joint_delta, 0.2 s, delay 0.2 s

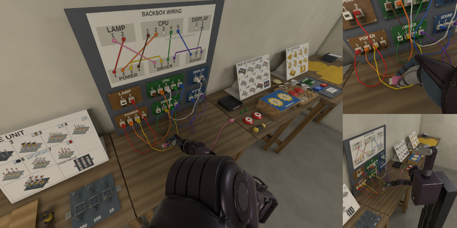R joints -37 21 36 97 61 -20 38, 296 -466 941, 72 31 -62, 38 -93 -3, 4, tips 1 27 105, 14 49 107, 5 38 53, -8 36 47, -19 35 43. Torso joints 852. Base. Head -65 43. Camera 84 -78 1578, 31 -66 -68, -90 -43 0

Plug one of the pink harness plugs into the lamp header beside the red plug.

R445574419467857520116496t514526494i502478492m500500500r500500500l500500500 B500500500
